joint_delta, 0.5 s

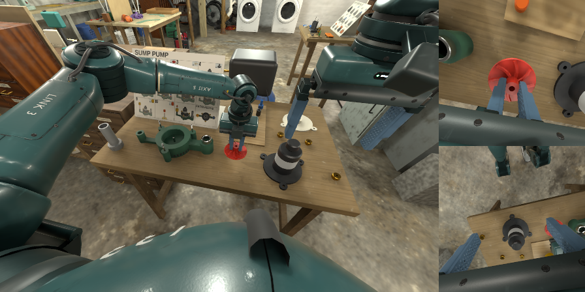R joints 121 38 -88 117 -59 98 -99, 333 -116 308, 0 0 -100, 0 100 0, 110. L joints 96 15 -108 82 -81 75 -114, 494 41 78, 0 1 -100, 2 -100 -1, 20. Torso joints 359. Base. Head 12 47. Camera 107 17 487, 67 14 -73, 21 -98 0

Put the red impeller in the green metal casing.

R499500500500499499500500 L562689485642509521491480
